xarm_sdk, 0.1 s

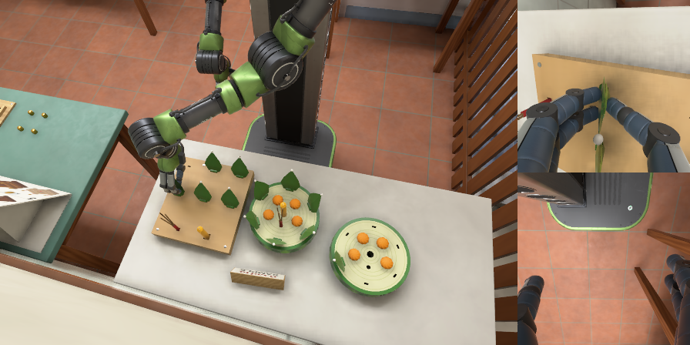R 33 -226 742, -1 0 -100, 100 10 -1, 126, tips 0 -75 146, 12 74 147, -12 74 147. L 502 -217 868, 40 -1 -92, -92 2 -40, 4, tips 0 10 147, 12 -11 147, -12 -11 147. Base. Camera 774 187 1713, -39 -19 -90, -25 96 -9
right.set_servo_cartesian([33.2, -226.2, 741.7, -179.4, 0.0, 95.6])
right.set_gripper_position(850)
right.move_thumb(0.0, -74.9, 145.6)
right.move_index(11.5, 73.7, 146.7)
right.move_middle(-11.5, 73.7, 146.7)
left.set_servo_cartesian([502.1, -216.9, 867.9, -156.5, -0.4, -91.1])
left.set_gripper_position(26)
left.move_thumb(0.0, 9.8, 146.7)
left.move_index(11.5, -11.3, 147.4)
left.move_middle(-11.5, -10.9, 147.2)
base.move(0.0, 0.0, 0.0)

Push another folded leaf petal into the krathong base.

right.set_servo_cartesian([33.5, -226.3, 741.6, -179.4, -0.1, 95.6])
right.move_index(11.5, 73.6, 146.8)
right.move_middle(-11.5, 73.6, 146.8)
left.set_servo_cartesian([502.3, -216.8, 867.3, -156.5, -0.4, -91.1])
left.set_gripper_position(0)
left.move_thumb(0.0, -6.0, 138.1)
left.move_index(11.5, 0.7, 141.8)
left.move_middle(-11.5, 0.2, 141.7)
base.move(-0.1, 0.0, 0.0)
